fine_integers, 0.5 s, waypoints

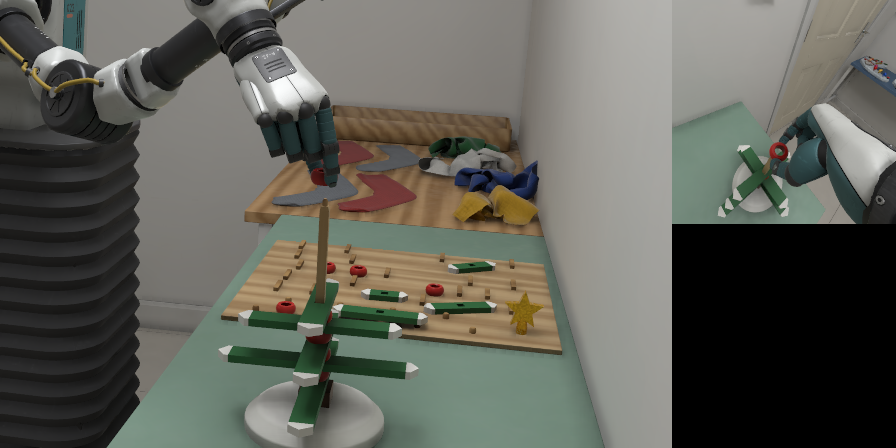R 613 -587 299, 29 18 -94, 52 -85 0, 12, tips 16 27 124, 16 65 125, 6 44 63, -10 42 56, -22 41 51. Base. Camera 758 -1550 513, -13 95 -27, 99 15 5
61289,-58670,29945,-28888,-8162,-5054,1247,1568,2727,12408,1554,6532,12543,611,4416,6265,-970,4206,5628,-2171,4106,5141,0,0,0

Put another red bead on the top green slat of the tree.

61406,-58500,27035,-28889,-8162,-5094,0,1711,4445,11879,1753,4890,12027,607,4419,6257,-979,4184,5660,-2140,4106,5146,8,-1,-3
